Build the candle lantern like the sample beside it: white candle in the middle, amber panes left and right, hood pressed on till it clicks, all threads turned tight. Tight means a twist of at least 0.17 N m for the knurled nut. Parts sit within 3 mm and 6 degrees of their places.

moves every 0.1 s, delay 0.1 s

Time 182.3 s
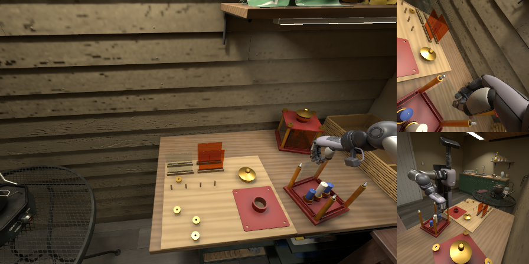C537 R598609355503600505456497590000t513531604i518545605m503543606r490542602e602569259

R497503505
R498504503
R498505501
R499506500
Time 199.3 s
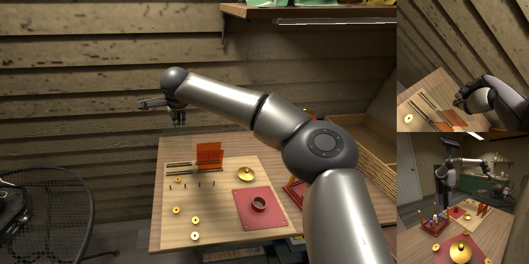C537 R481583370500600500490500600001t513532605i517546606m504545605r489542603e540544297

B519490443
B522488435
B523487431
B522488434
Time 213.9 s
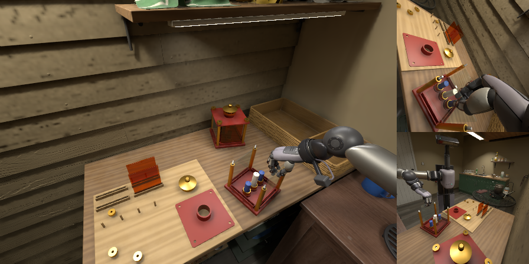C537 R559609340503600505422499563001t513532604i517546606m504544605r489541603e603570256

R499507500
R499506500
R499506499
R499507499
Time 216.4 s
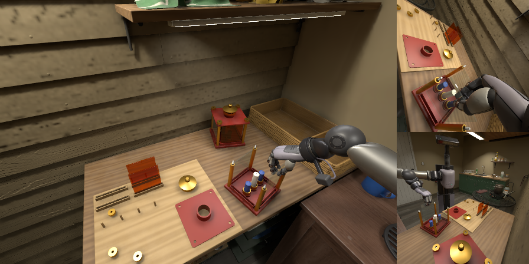C537 R558606340502600505422498563001t513532604i517546606m504544605r489541603e603569256

hold
hold
hold
hold
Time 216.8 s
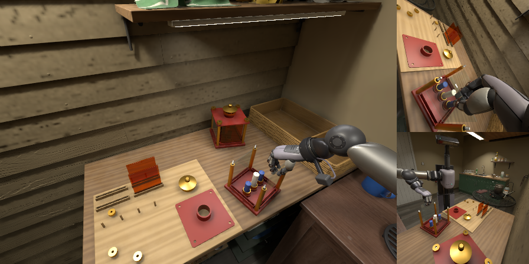C537 R558607340502600505422498563001t513532604i517546606m504544605r489541603e603569256

R500501499500500499500
R501503498500500498500
R502505498
R502506498501500498500
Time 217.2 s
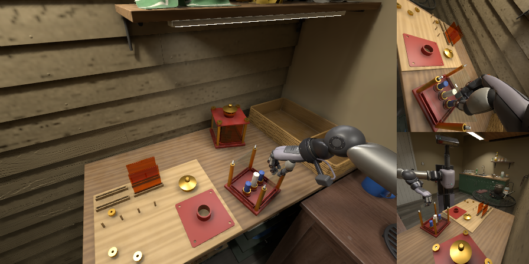C537 R559607340503600505422499563001t513532604i517546606m504544605r489541603e603569256

R501506498501500498500
R500506498
R499506499
R499507499
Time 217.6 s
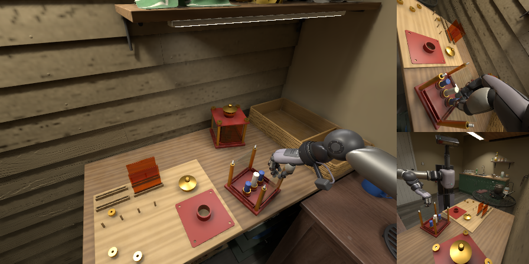C537 R560610339505600506422500563001t513532604i517546606m504544605r489541603e604570255

R499507500
R499507500
R499506500
R499506499
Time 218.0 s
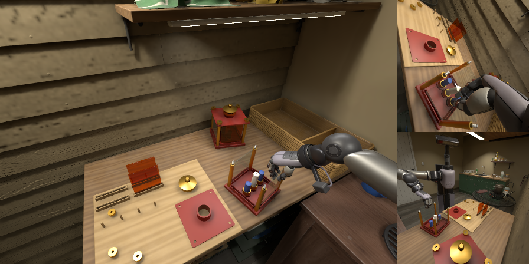C537 R560612339505600506422500563001t513532604i517546606m504544605r489541603e604571255

R499506499
R499506499
R499505500499500500500
R500505501499500501500
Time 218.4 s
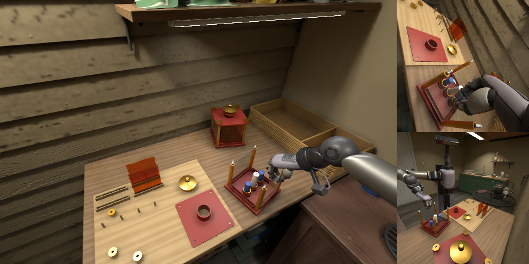C537 R559614339505600506423500563001t513532604i517546606m504544605r489541603e604571255

R499499500500500500500
R499499499500500500500
R499498499
hold
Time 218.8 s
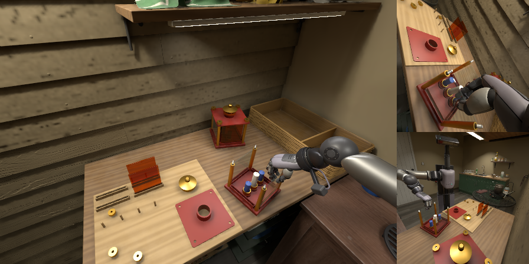C537 R560615339505600506423500563001t512532604i517546606m504544605r489541603e604571255

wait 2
R499498500499500501500
R499496500
hold
R498496501
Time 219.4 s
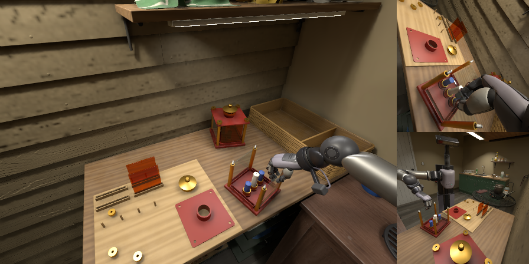C537 R559614339504600505423500563001t512532604i517546606m504544605r489541603e604571255

hold
R498498501
hold
hold
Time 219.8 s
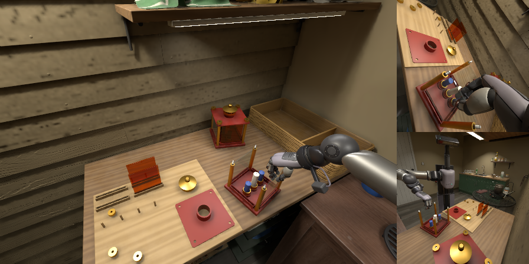C537 R559613340504600505423500563001t512532604i517546606m504544605r489541603e604570256

hold
R499500500
R499501500500501500500
R499502500
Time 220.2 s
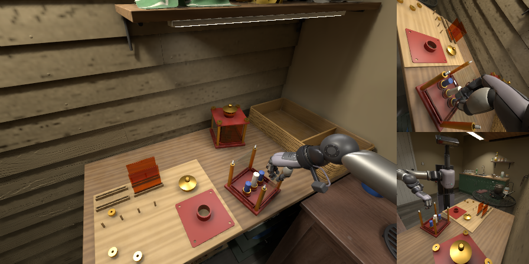C537 R559613340504600505423500563001t512532604i517546606m504544605r489541603e604570256

R499503500
R499503500
R499504500
R499505500
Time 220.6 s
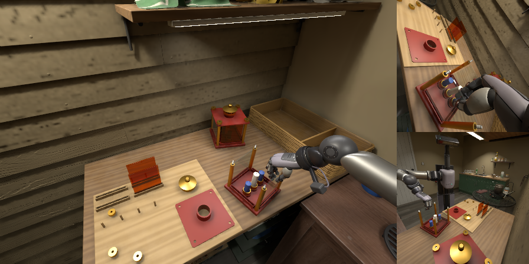C537 R559614340504600505423500564001t512532604i517546606m504544605r489541603e604570256

R499505499
R498505499
R498504499
R499504499
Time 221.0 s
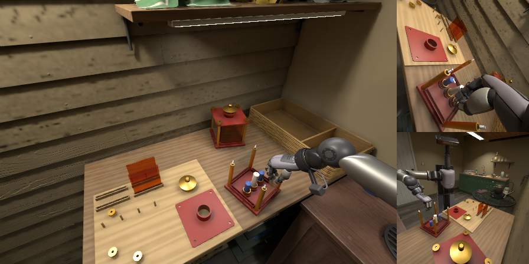C537 R559616340504600505423500564001t512532604i517546606m504544605r489541603e604571256

R499503500
hold
hold
hold
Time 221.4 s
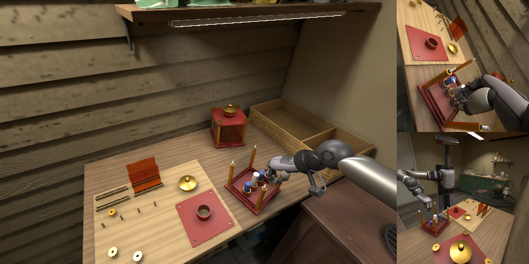C537 R559618340504600505423500564001t512532604i517546606m504544605r489541603e604571256

R499500499t500503499m499500500
Rt500501500i500499500m499500500
Rt500499500i500501500m500501500r500501500
Rt500498500i500502500m501502500r500503500
Rt500497500i500504500m501504500r500504500
Rt500496500i500505500m500505500r500505500
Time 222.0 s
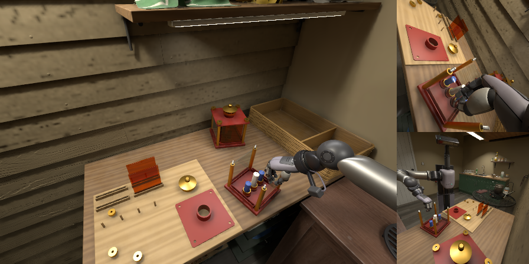C537 R559618340504600505423500564004t512530604i518548606m504546605r489543603e604571256

Rt500497500i500505500m500505500r500508500
Ri500503500r500509500
Rm500503501r500506500
hold
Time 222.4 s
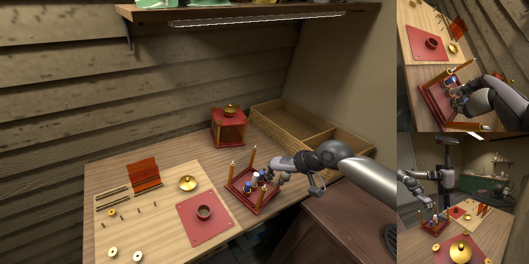C537 R559618340504600505423500564013t512527604i518553606m504551605r489552602e604571256

hold
hold
hold
hold
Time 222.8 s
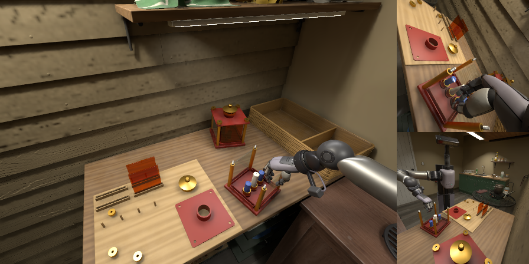C537 R559618340504600505423500564013t512527604i518553606m504552606r489553603e604571256

hold
hold
R500494499
R500489498
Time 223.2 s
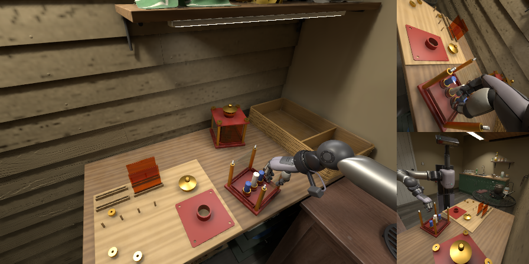C537 R559618340504600505423500564013t512527604i518553606m504552606r489553603e604571256

R500483498
R500481499
R499479500
R499479500
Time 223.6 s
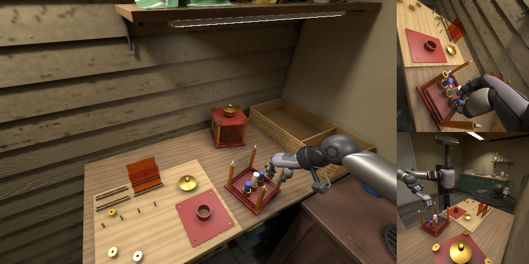C537 R559613340504600505423500564013t512527604i518553606m504552606r489553603e604570256

R499482500
R499486499
R499491499
R499494500
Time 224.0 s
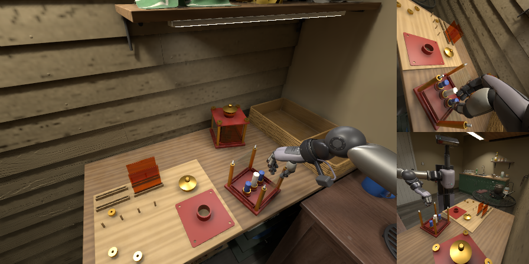C537 R559607340504600505423500564013t512527604i518553606m504552606r489553603e603569256

R499496500
hold
hold
hold
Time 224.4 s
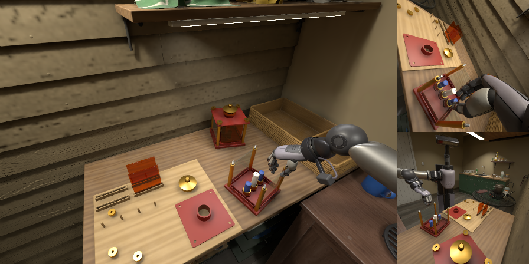C537 R559606340504600505423500564013t512527604i518553606m504552606r489553603e603569256

hold
hold
R493498501t500498500i500501500m500502500r500502500
R485497502500502500500
R470495505500503500500
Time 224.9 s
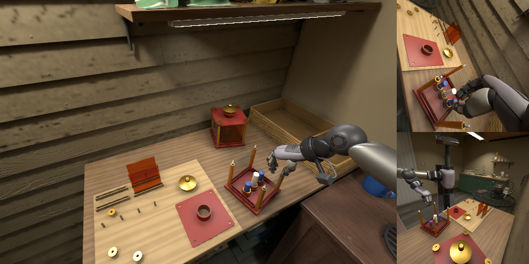C537 R558606340504600505423500564015t512526604i518553606m504554606r489554603e603568257

R456493508500505500500
R444492510499506500500
R437491511499507500500e479479534
R433492511499507501500
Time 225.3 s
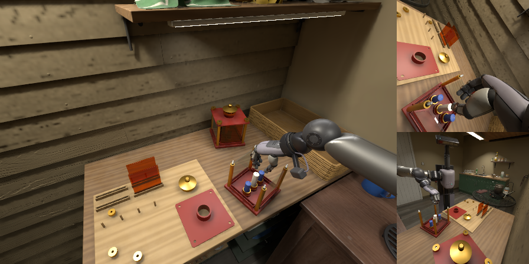C537 R544604343504600504427500568017t512525604i518554606m504554606r489555603e600564262

R432494512500507501500
R432498512500507501500
R432501512500508501500
R432503512500508501500e455481537
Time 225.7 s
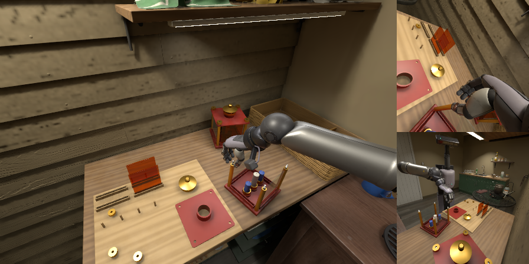C537 R519602348504600502434501575017t512525604i518554606m504554606r489555603e587554278

R432504511500508501500e452485535
R432505511500507501500e449488533
R432505511500507501500e445490530
R432504511500507502500e442492527
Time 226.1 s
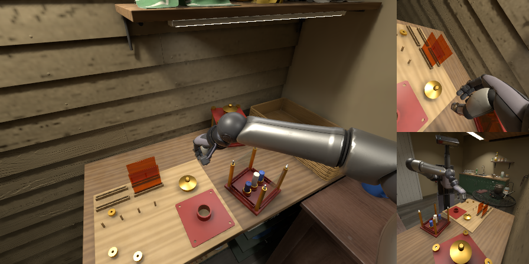C537 R500604351503600501440501580017t512525604i518554606m504554606r489555603e575550287

R432504511500508502500e439496524
R432504511500508501500e437500521
R432505511500508501500
R432505511500507501500
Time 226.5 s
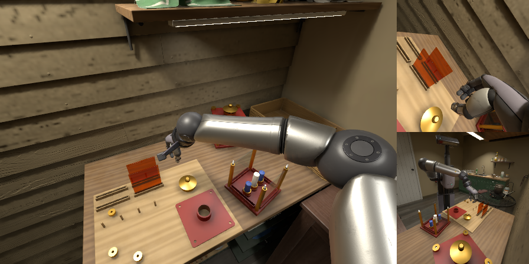C537 R474606356502600500448501585017t512525604i518554606m504554606r489555603e549548298

R433505511500507501500
R438506510500507501500
R446507509500506501500e442520501
R462509506500504501500e460519500
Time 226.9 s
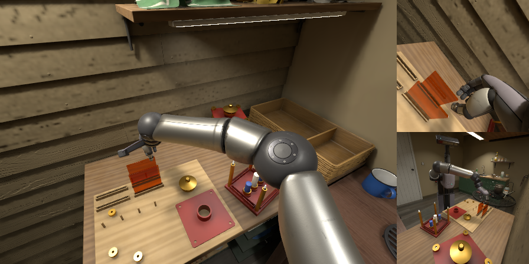C537 R453608360501600500455501589017t512525604i518554606m504554606r489555603e527553300

R479510503e477515501
R492508501
R498505500
R500503499
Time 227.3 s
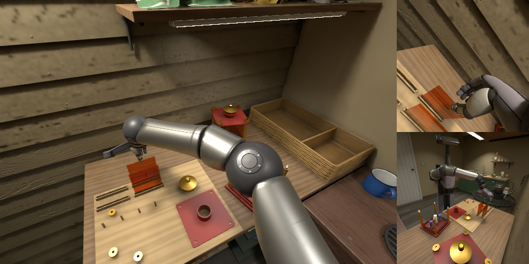C537 R448611361501600499457501590017t512525604i518554606m504554606r489555603e521557300

R500502499
hold
R500500499
hold
hold
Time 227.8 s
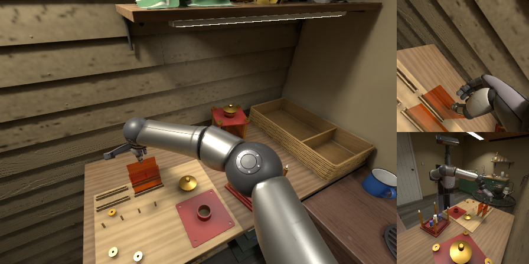C537 R448612361500600500457501590017t512525604i518554606m504554606r489555603e521557300

hold
hold
R501499499
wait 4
R500505499
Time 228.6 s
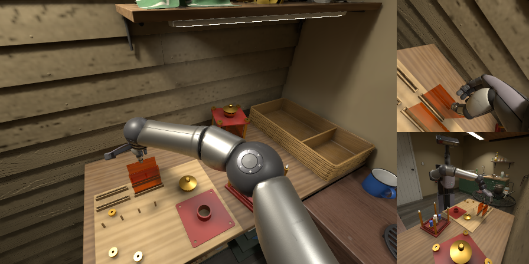C537 R448612361500600500457501590017t512525604i518554606m504554606r489555603e521557300

R500510498
R500515498
R500516498t500504500i500494500m500495500r500495500
R500513499t500505500m500494500r500494500
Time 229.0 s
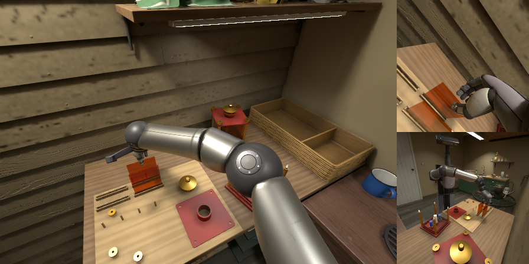C537 R448615361500600500457500590016t512525604i518554606m504554606r489555603e521558300

R500508499t500505500i500493500r500494500
R500503499501501501500t500505500i500493499m500494499r500494499
Rt500504500i500493499m500494499r500494499
Rt500505500m500495500r500494500
